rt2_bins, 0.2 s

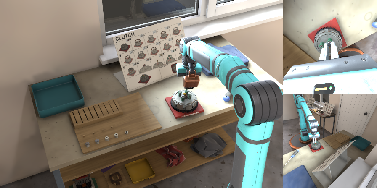R 598 -299 115, 0 0 -100, -66 -75 0, 9. Camera -161 671 1103, 57 -50 -65, -68 -74 -2

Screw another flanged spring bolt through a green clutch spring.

0 128 128 126 128 128 128 255
